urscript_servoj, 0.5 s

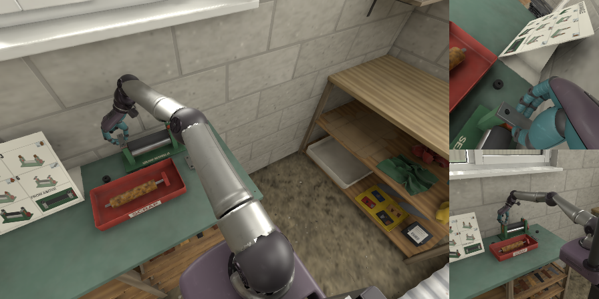R joints -1 79 39 23 -2 76 -83, 722 214 150, 0 -1 -100, -3 100 -1, 19, tips 15 28 124, 24 63 125, 6 62 125, -10 42 56, -22 42 51. Torso joints 763. Base. Camera 11 118 803, 55 -30 -78, -47 -88 0
servoj([-0.0210, 1.3790, 0.6758, 0.4081, -0.0265, 1.3195, -1.4528])
rq_move(204)
set_thumb([0.015, 0.028, 0.124])
set_index([0.024, 0.063, 0.125])
set_middle([0.006, 0.062, 0.125])
set_ring([-0.010, 0.042, 0.056])
set_little([-0.022, 0.042, 0.051])
set_torso([0.763])
set_base([0.000, 0.000, 0.0000])

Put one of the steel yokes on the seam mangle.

servoj([-0.0238, 1.3895, 0.6747, 0.4019, -0.0266, 1.3157, -1.4570])
rq_move(243)
set_thumb([0.016, 0.035, 0.123])
set_index([0.023, 0.060, 0.124])
set_middle([0.006, 0.058, 0.124])
set_ring([-0.011, 0.043, 0.056])
